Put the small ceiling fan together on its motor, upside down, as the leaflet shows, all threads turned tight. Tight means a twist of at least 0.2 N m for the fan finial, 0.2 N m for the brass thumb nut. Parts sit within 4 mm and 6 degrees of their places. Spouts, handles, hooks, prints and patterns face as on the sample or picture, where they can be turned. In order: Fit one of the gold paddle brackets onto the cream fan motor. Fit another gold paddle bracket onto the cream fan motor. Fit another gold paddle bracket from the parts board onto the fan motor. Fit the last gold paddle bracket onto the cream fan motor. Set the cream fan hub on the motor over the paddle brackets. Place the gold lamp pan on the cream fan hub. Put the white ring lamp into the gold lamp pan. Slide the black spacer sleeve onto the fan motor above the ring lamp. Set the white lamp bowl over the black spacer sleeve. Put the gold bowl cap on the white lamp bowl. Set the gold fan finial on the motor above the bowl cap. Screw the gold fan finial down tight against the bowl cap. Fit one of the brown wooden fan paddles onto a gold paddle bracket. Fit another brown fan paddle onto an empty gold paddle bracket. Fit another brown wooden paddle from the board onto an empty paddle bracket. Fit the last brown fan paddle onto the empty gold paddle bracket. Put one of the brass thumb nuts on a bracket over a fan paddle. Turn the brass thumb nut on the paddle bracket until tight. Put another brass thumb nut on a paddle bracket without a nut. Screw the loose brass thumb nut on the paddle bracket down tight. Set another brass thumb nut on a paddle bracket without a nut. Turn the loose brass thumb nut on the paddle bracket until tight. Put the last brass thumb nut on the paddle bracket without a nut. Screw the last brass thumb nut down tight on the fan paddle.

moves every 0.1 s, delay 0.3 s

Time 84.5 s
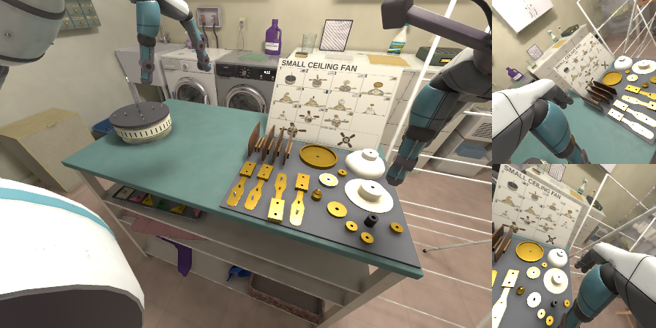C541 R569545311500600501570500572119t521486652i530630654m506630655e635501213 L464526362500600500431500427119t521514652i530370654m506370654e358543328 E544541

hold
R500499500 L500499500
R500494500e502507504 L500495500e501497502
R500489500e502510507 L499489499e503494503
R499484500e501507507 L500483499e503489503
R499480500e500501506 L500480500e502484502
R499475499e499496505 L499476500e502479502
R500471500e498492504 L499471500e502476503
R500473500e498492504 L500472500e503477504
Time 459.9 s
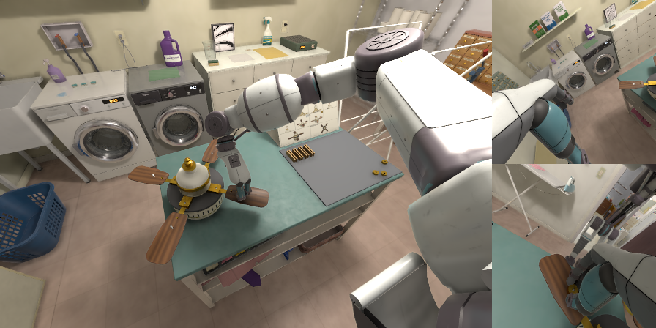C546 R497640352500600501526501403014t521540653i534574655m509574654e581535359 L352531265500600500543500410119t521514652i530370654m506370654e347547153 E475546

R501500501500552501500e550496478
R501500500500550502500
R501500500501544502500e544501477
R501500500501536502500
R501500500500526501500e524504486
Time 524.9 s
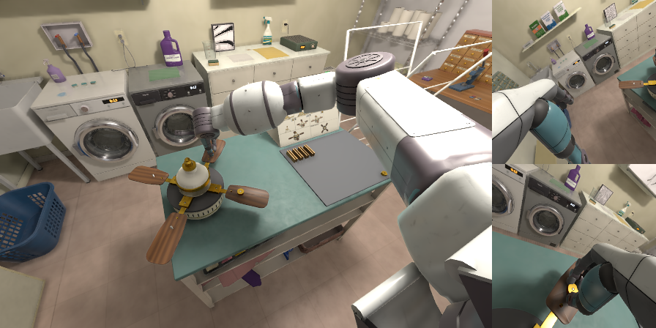C546 R463640407499600500499500600013t521541653i534575655m509573654e571546361 L352531265500600500543500410119t521514652i530370654m506370654e347547152 E475546

R500499501500521499500
R500499500500521499500
R500499500500521499500
R499499501500521499500e478505500
R500499501500521499500
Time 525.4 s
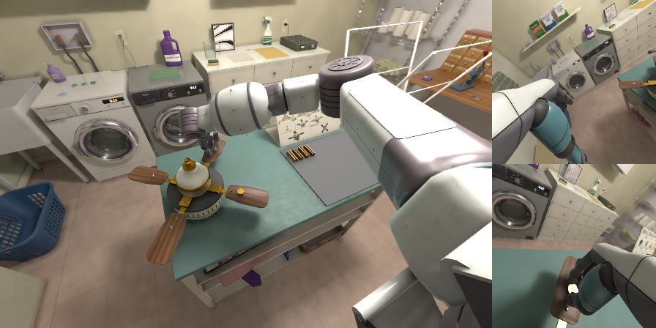C546 R463640407500600501534500594013t520541653i534575655m509573654e562548362 L353531265500600500543500410119t521514652i530370654m506370654e347547152 E475546

R500499501500521499500
R500499500499521499500
R500499500499521499500t511530488m499488495e480505498
R500499500499521500500
R500499500500521500500
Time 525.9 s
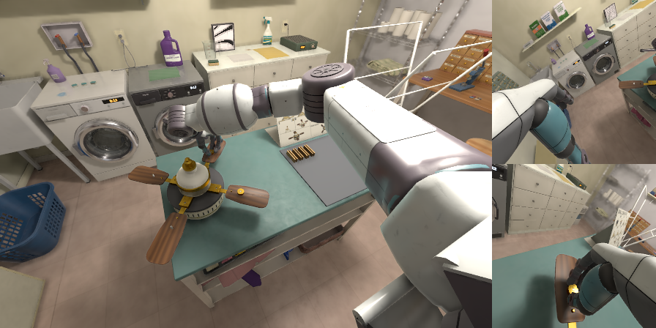C546 R463640407500600501562499578013t518541652i534574654m509574654e552552362 L353531265500600500543500410119t521514652i530370654m506370654e347547153 E475546

R501500500500521499500
R500500500500520499500
R500500500500515499500
R500500500500511500500e490501499
R501500499500508500500
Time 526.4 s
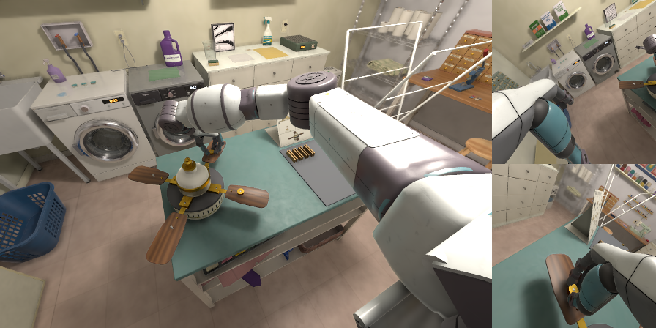C546 R463640408500600500588500548012t518542652i534574654m508575655e543556361 L352531265500600500543500410119t521514652i530370654m506370654e347547153 E475546

R500499499500507500500t513529489m499485494
R500500500500499500500
hold
hold
Rt514529488i496481492
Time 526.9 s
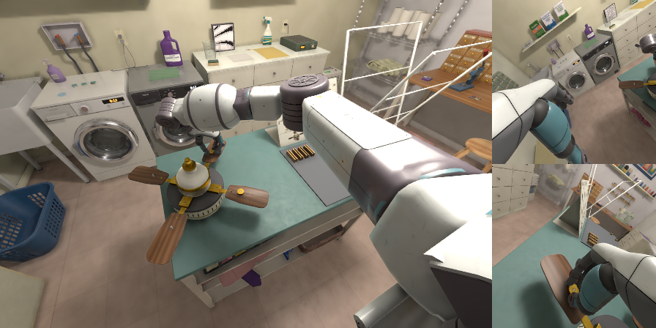C546 R462640408500600500594500534012t517542652i534573654m508576655e539557360 L352531265500600500543500410119t521514652i530370654m506370654e347547152 E475546

hold
R500500500500502500500
R500500500500506500500
R500500500500510500500
R500500500500512500500
R500500499500512500500
R500500499501509500500e492500499
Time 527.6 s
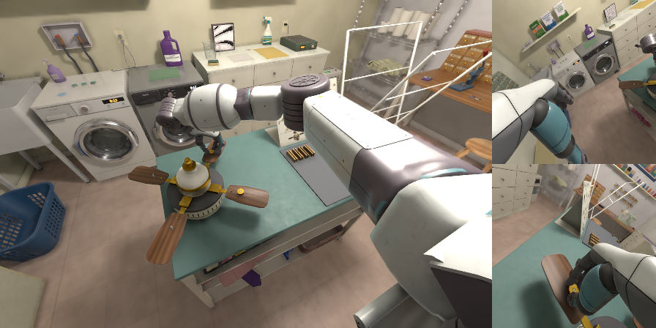C546 R462640408500600500594500535012t518542652i534573654m508575655e539557360 L352531265500600500543500410119t521514652i530370654m506370654e347547153 E475546

R500500499501507500500
R500500500500499500500
Rt514528489m500484493
hold
hold
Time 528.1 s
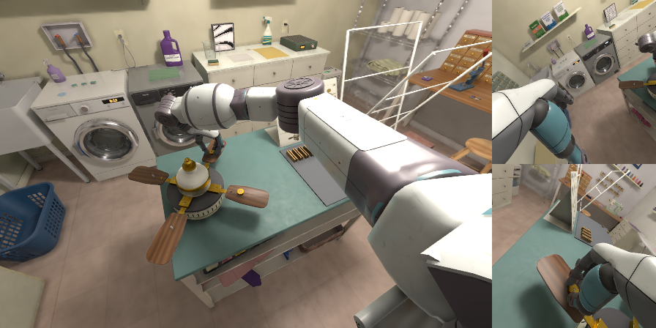C546 R462640408499600500598501520012t518542652i534573654m508576655e536558359 L352531265500600500543500410119t521514652i530370654m506370654e347547152 E475546

hold
Rt511522493i497485494m500488495
R500500500t504507498i499495498m500496498
Rt500499500i500501500m500501500
R500499500
Rt501500500i499501500
Rt501500500i499501500m500501500
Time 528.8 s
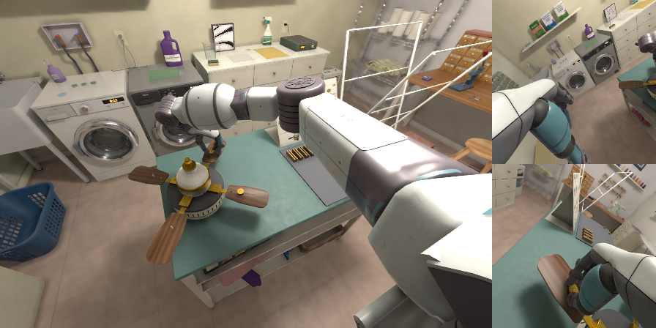C546 R462640408499600500597501524013t519541652i535574654m508576655e536558360 L352531265500600500543500410119t521514652i530370654m506370654e347547153 E475546

Rt501498500i499503500m500503500
Rt502493500i499507499m500507499
Rt503488500i499511499m501510499
Rt502491501m501507500
Rt501496501i500504501m501503500
hold
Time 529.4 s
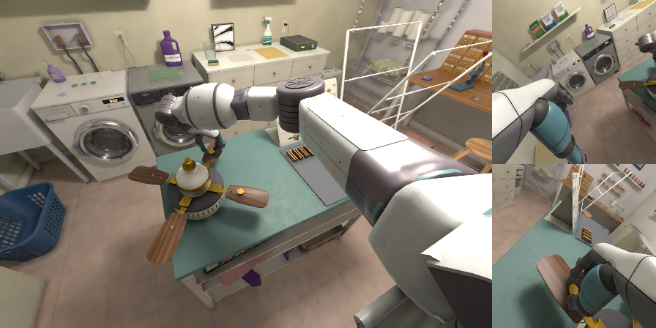C546 R462640408499600500597501523022t519538652i534579655m508580655e536558360 L352531265500600500543500410119t521514652i530370654m506370654e347547153 E475546

hold
Ri500499500m500499500
hold
R500494500
R500488500e502491502
R501483500e504487503
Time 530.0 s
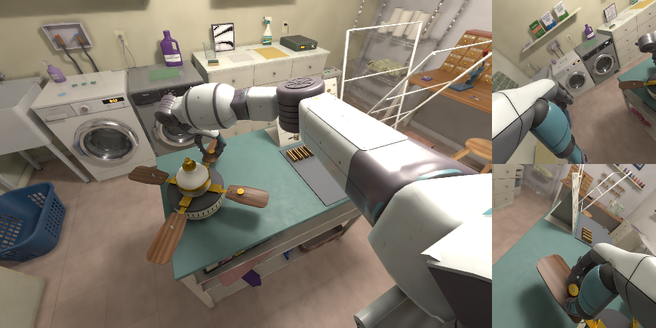C546 R462640408499600500597501523037t521530653i533586655m509587655e536558360 L352531265500600500543500410119t521514652i530370654m506370654e347547153 E475546

R505484499500498500500e508488503
R514488499500492500500
R527493498500486500500
R545499497499483500500
R558500497499482500500e569488501
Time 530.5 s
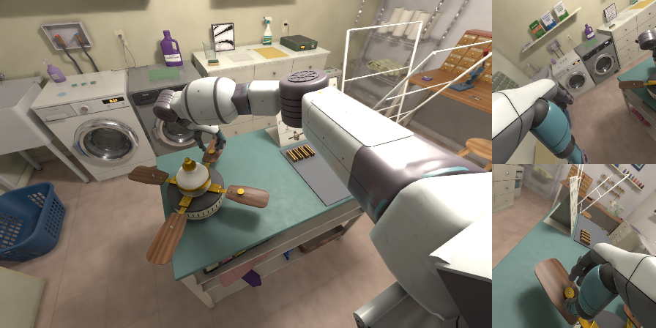C546 R463634408499600500597501524036t521530653i533586655m509586655e538554360 L353531265500600500543500410119t521514652i530370654m506370654e347547153 E475546

R567501497500483500500e576487497
R570503495500484500500e579488491
R571504494499485500500e579491486
R571502496499485500500e577491480
R571505495500486500500e575493475
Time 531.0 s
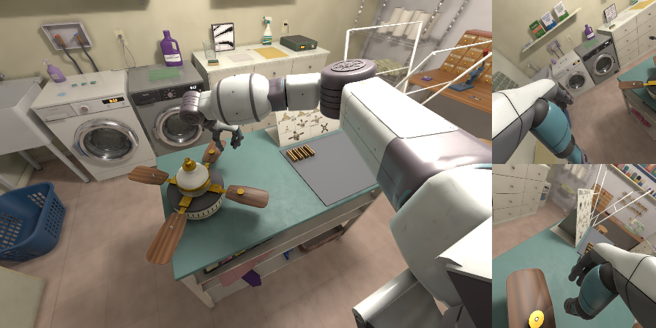C546 R486633406500600500587500550036t521530653i533586655m509586655e566549361 L352531265500600500543500410119t521514652i530370654m506370654e347547152 E475546

R571505495500487500500e573494470
R571505495500488500500e571495465
R571505496500488500500e569496460
R572506495500488500500e566498455
R571505495500488500500e564499450
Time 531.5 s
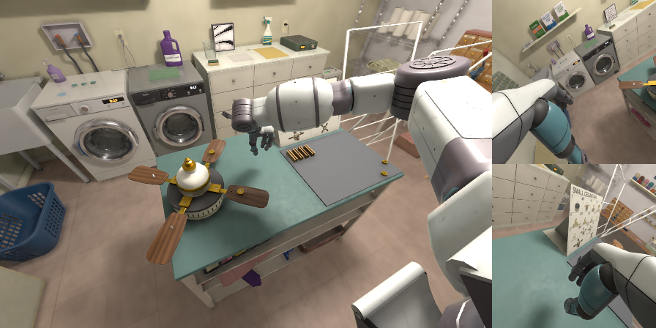C546 R522635403500600500571500570036t521530653i533586655m509586655e605544350 L352531265500600500543500410119t521514652i530370654m506370654e347547152 E475546

R571505496500488500500e559499447
R571506496500488500500
R572506495500488500500
R572506495500488500500
R571506495500488501500
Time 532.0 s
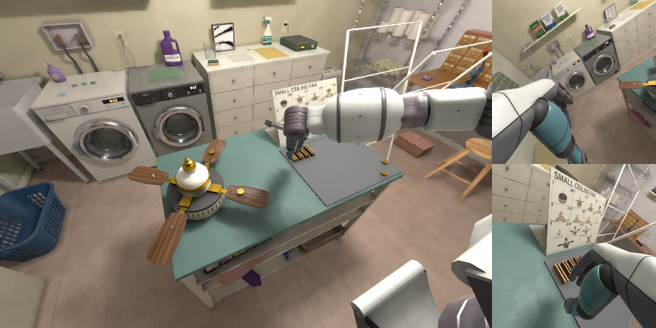C546 R554637401500600500556500583036t521530653i533586655m509586655e638543327 L352531265500600500543500410119t521514652i530370654m506370654e347547153 E475546

R571507495500488501500
R571507496501488500500
R572507496501488500500e524500447
R571508495500487500500e519501451
R571508495500487501500e515500456
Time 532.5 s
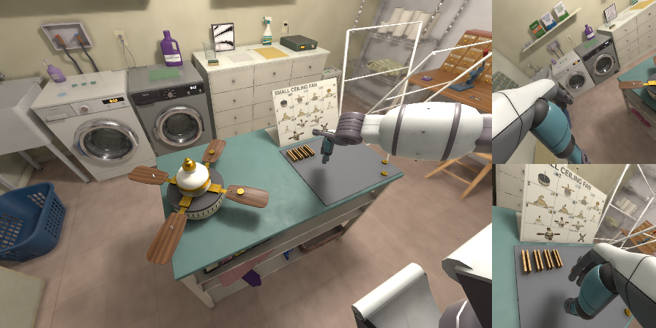C546 R594640398501600499534500594036t521530653i533586655m509586655e660543297 L352531265500600500543500410119t521514652i530370654m506370654e347547153 E475546

R571508496501486501500
R570509496501486500500
R561510496500486500500
R552509497500487500500e502493492
R546508497500488500500e501496496
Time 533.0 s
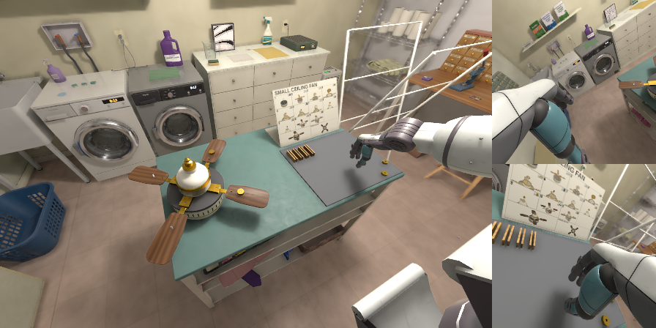C546 R627644396501600500515500599036t521530653i533586655m509586655e669542274 L353531265500600500543500410119t521514652i530370654m506370654e347547153 E475546

R541509497500488500500e501502497
R535511497500488500500
R529510499501488500500
R522515499500490499500
R513515500501492500500
